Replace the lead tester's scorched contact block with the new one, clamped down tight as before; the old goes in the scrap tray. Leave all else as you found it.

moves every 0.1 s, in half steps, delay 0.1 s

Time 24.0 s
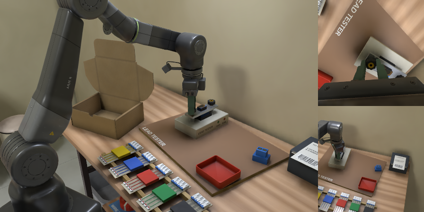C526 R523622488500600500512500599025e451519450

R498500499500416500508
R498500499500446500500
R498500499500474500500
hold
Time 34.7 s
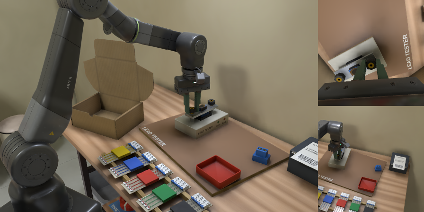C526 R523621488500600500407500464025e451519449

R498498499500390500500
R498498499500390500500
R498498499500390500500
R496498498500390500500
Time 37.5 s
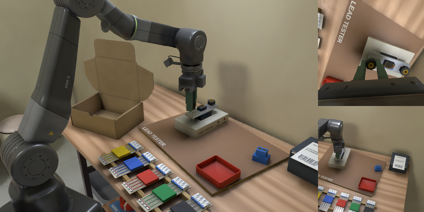C526 R522617487499600500549500587025e449517447

R481504469498594499500
R479520468500596500500
R479532468500596500500
R478536468498596499500
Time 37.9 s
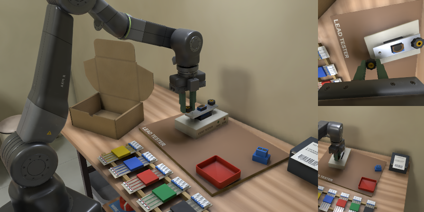C526 R519617481500600500589500546025e446515444

R479540468498598499500
R480540471500598500500
R481542474500596500500
R484544477500594500500
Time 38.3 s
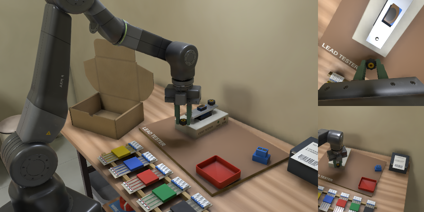C526 R514626474500600500594500466025e446514442

R487542481500582500500
R491538487500566500500
R493530492500544500500
R495522496500524500500
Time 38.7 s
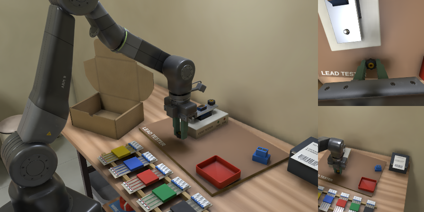C526 R512636470500600500558500418025e448515443

R497514496500510500500
R498506499
R498502499
hold
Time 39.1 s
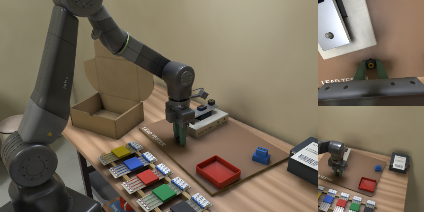C526 R511639469500600500548500412025e450516444

hold
R498498499
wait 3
R500498500500500500513
hold
R498500499
hold
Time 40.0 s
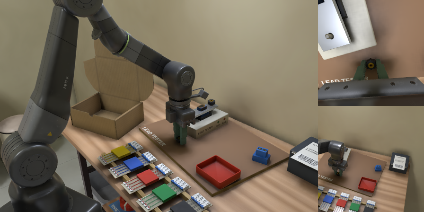C526 R512639469499600500548500412035e450516444

hold
hold
R498490499500504500500
R498480499501508498500
R498456499501522498500
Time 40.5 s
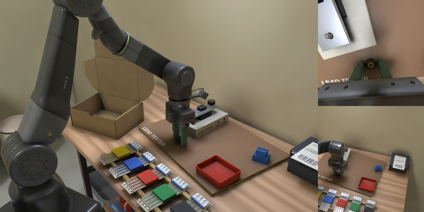C526 R512639469499600500547500412038e450516444

R499436502500540500500
R508424511500558500500
R518426524500572500500
R535440543499580502500
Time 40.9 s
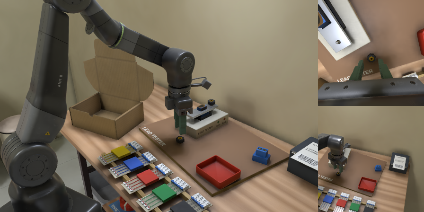C526 R512627470500600501520501402038e444513440

R552458559499584502500
R566476572498584499500
R569482579498584499500
R570486581500584500500
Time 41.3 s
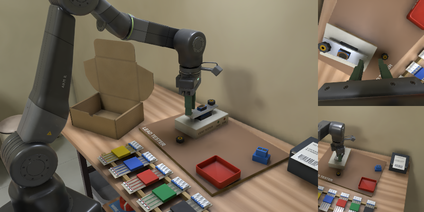C526 R523617482500600500460500408038e449516445

R569488579501584498500
R559494567501576498500
R546500552501564498500
R530506534501546498500
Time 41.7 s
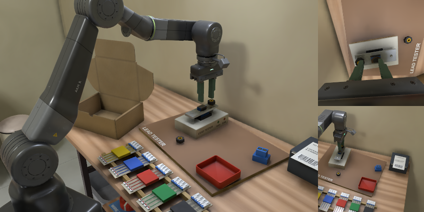C526 R538615499499600499415499448038e461527457

R514508518501528498500
R504502506501512498500
hold
hold
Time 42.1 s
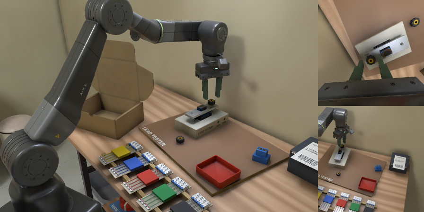C526 R542616504500600500405500470038e465531461

hold
R498506499500502500500
R498516499500504500500
R497524501500504500500
R497524501
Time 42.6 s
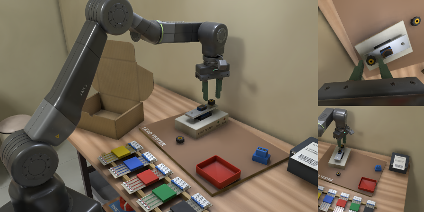C526 R542618504500600500404500471038e465532461

R498520499500502500500
R498512499
R498504499
hold
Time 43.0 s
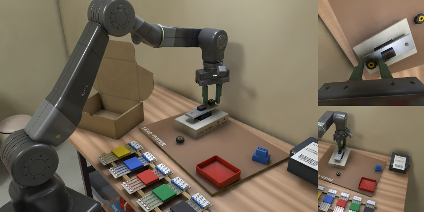C526 R543622504500600500404500473038e466533462

R498498499500500500482
hold
hold
hold
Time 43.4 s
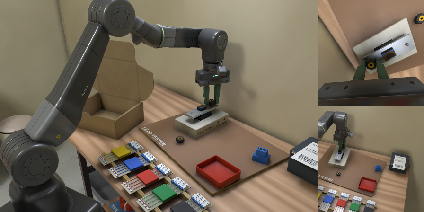C526 R542622504499600500404499473025e466533462

hold
hold
R498498499503456499493
R498498499503412499504
R498498499503394499500
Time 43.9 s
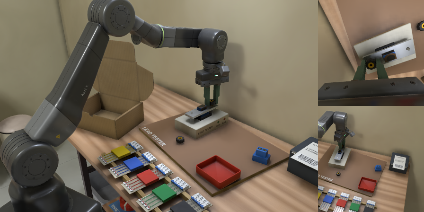C526 R542622504500600500412500452025e466533462

R500498500502394501500
R500498500502394501500
R500498500502394501500
R500498500502394501500
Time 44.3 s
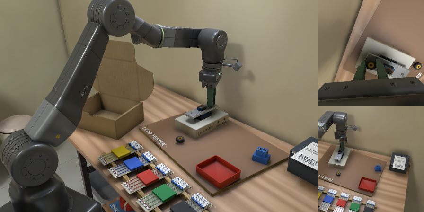C526 R542622504500600500473500404025e466533462

R500498500502394501500
R500498500503394499500
R500498500503394499500
R500498500502394501500
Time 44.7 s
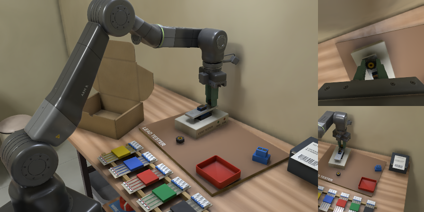C526 R542622504500600500541500409025e466533462

R500498500502394501500
R500498500502394501500
R499498502502394501500
R499498502502394501500
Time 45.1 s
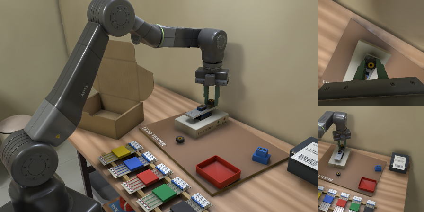C526 R542622504500600499597500475025e466533462

R499498502502394501500
R499498502504394502500
R497498501504394502500
R498498499502394501500
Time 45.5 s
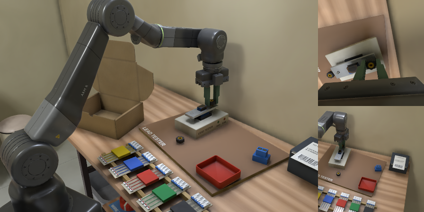C526 R542622504500600500586500551025e466533462

R498498499502394501500
R497498501501396503500
R497498501499402502510
R497498501500430500508
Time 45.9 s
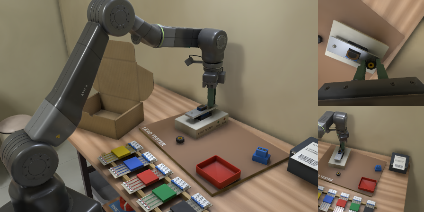C526 R542622504500600500525500597025e466533462

R498498499500464500500
hold
hold
hold
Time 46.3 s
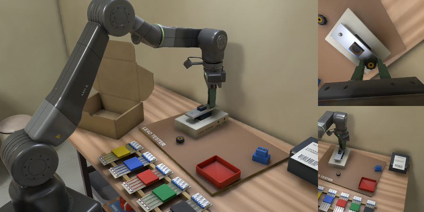C526 R543622504500600500500500600033e466533462

hold
hold
R497498501500542500500
R497498501500586500500
R498498499500602500500
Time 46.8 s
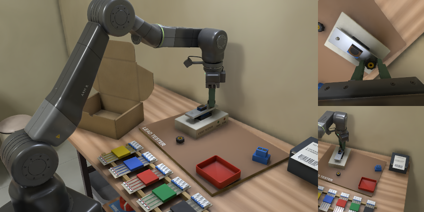C526 R542622504500600500512500599033e466533462

R498498499500604500500
R498498499500604500500
R496498498500604500500
R496498498500604500500
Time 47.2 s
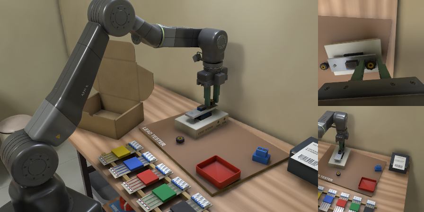C526 R543622504500600500584500554033e466533462

R498498499500602500500
R498498499500602500500
R498498499498604499500
R498498499498604499500
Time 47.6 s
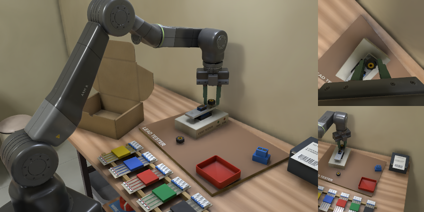C526 R542622504500600501599500490033e466533462

R498500499500604500500
R496498498500604500500
R496498498500604500500
R497498501500602500500
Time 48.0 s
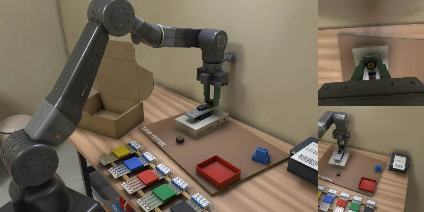C526 R542622504500600500556500417033e466533462

R498498499500602500500
R498498499500604500500
R498498499500604500500
R498498499500604500500
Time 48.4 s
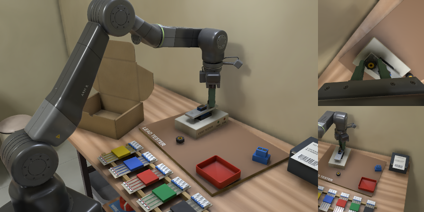C526 R542622504500600500491500400033e466533462

R498498499500598500487
R496498498500566500500
R496498498500532500500
R498498499500512500500
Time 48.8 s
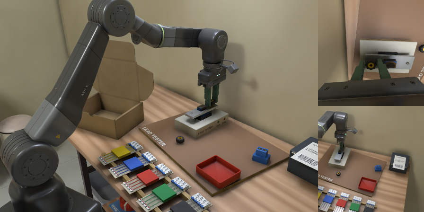C526 R542622504499600500432500427033e466533462

hold
hold
R498498499500494500493
R498498499500458500504
